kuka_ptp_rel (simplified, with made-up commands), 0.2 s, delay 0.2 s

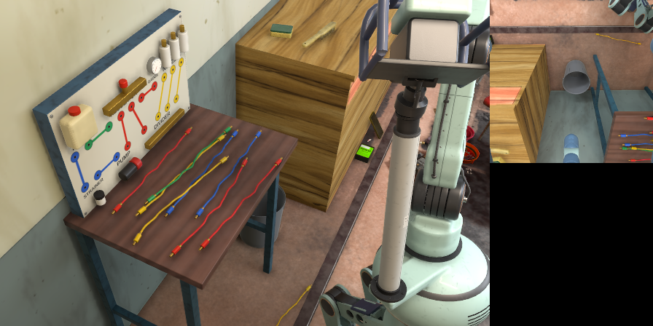R joints 58 4 79 9 92 -148, 252 -339 1183, -1 0 -100, 0 100 0, 142, tips 0 -82 147, 71 41 147, -71 41 147. Torso joints 184. Base. Camera -470 875 1948, 60 -39 -70, -54 -84 1

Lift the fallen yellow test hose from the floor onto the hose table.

PTP_REL {A1 0.47, A2 -0.28, A3 0.11, A4 0.38, A5 0.05, A6 -0.42}
SET_torso({t1 -19.1})
